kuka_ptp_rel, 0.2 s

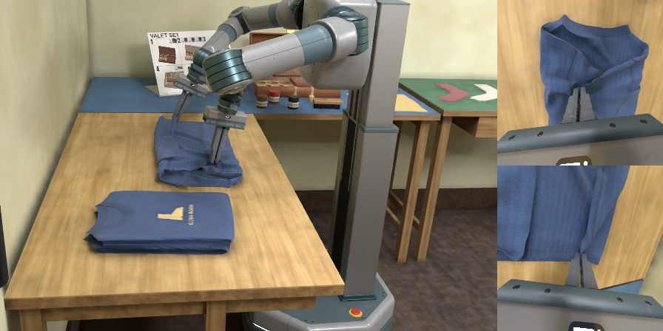R joints 64 67 -94 123 42 -63 -20, 540 -363 22, 41 -1 -91, 91 -1 41, 4. L joints 82 31 -115 133 52 -78 29, 437 118 33, 21 0 -98, 97 16 21, 4. Torso joints 745. Base. Camera 638 1857 710, -17 -91 -37, -99 16 5

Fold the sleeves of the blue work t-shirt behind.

R: PTP_REL {A1 0.49, A2 0.44, A3 0.00, A4 0.69, A5 1.93, A6 -0.70, A7 -0.69}
R: GRIP(23.8)
L: PTP_REL {A1 -0.36, A2 -0.39, A3 0.14, A4 0.26, A5 0.78, A6 -0.12, A7 0.36}
L: GRIP(23.2)
